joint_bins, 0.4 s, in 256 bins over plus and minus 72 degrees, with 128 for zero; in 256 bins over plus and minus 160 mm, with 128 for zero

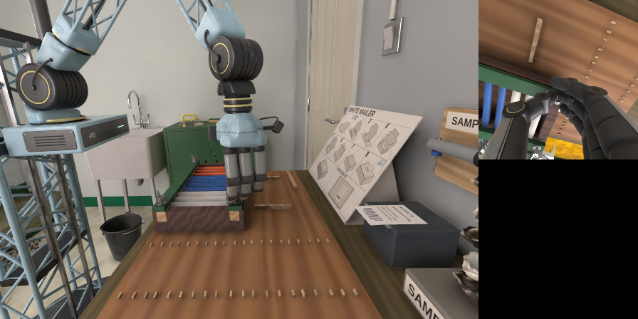R joints 9 39 -24 109 25 37 29, 613 -295 104, 0 0 -100, 21 -98 0, 0, tips 0 -13 175, 30 -5 172, 0 8 178, -30 13 179. Torso joints 566. Camera 595 -820 322, 3 96 -27, 100 -4 -5

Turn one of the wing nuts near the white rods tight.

127 128 126 128 129 129 134 0 128 128 128 128 128 128 128 128 128 128 127 127 128
